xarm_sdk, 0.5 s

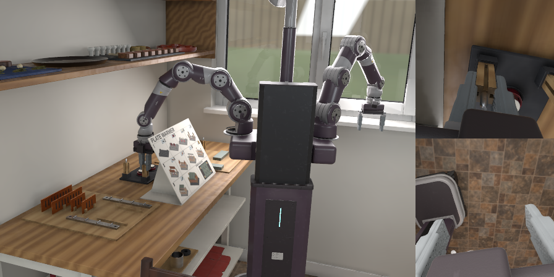R 303 -451 236, 0 0 -100, 0 -100 0, 94. L 7 603 76, 0 0 -100, 28 96 0, 21. Base. Camera -1830 148 717, 96 9 -26, 10 -99 2
right.set_servo_cartesian([302.7, -450.5, 235.8, -180.0, 0.1, 0.0])
right.set_gripper_position(850)
left.set_servo_cartesian([6.6, 602.6, 76.0, 179.9, 0.0, 163.9])
left.set_gripper_position(192)
base.move(0.0, 0.0, 0.0)

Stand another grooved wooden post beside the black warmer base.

right.set_servo_cartesian([302.7, -450.9, 235.7, -179.9, 0.1, 0.0])
left.set_servo_cartesian([7.0, 601.7, 71.2, 179.9, 0.0, 163.9])
left.set_gripper_position(291)
base.move(-0.1, -0.2, 0.0)
